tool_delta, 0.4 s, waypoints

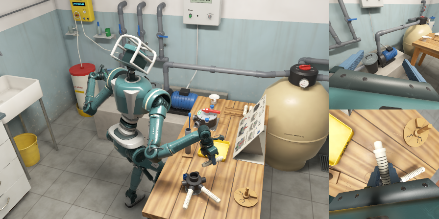R 221 1129 1160, 25 97 -5, 43 -16 -89, 24. L -442 1034 2118, 81 20 55, 49 28 -83, 110. Base. Camera 2058, -2 55 83, 100 4 0

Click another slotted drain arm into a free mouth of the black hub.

R360515467487496514476 L500500500 B500500500
